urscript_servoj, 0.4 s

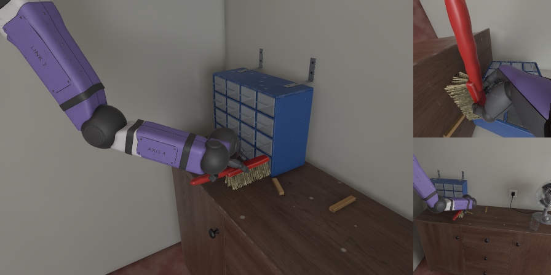R joints 38 17 66 -79 -38 -68, 486 -81 95, 67 -4 -74, -1 100 -6, 30, tips 15 21 122, 21 66 123, 4 66 123, -13 59 119, -27 60 108. Torso joints 437. Camera 50 -705 579, 41 80 -44, 88 -48 -5
servoj([0.6646, 0.2885, 1.1566, -1.3836, -0.6642, -1.1934])
rq_move(172)
set_thumb([0.015, 0.021, 0.122])
set_index([0.021, 0.066, 0.123])
set_middle([0.004, 0.066, 0.123])
set_ring([-0.013, 0.059, 0.119])
set_little([-0.027, 0.060, 0.108])
set_torso([0.437])

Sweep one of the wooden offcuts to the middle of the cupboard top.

servoj([0.6629, 0.2980, 1.1261, -1.3786, -0.6619, -1.2130])
rq_move(213)
set_thumb([0.016, 0.049, 0.112])
set_index([0.020, 0.050, 0.119])
set_middle([0.005, 0.054, 0.119])
